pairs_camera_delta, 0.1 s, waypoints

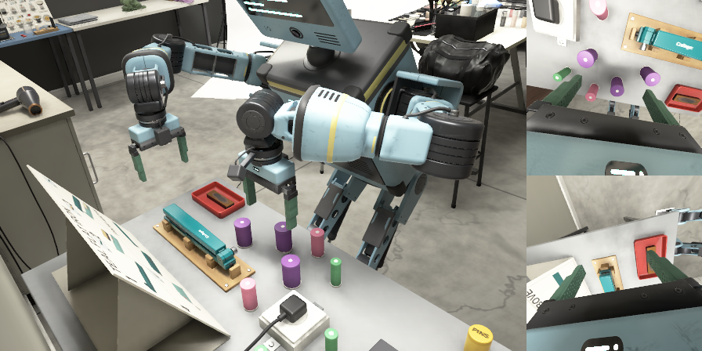R -249 -23 1063, 8 85 52, 74 -40 53, 110. L 14 69 851, 9 85 52, -66 -34 67, 110. Base. Camera 644, -8 -85 -52

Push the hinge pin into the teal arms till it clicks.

done
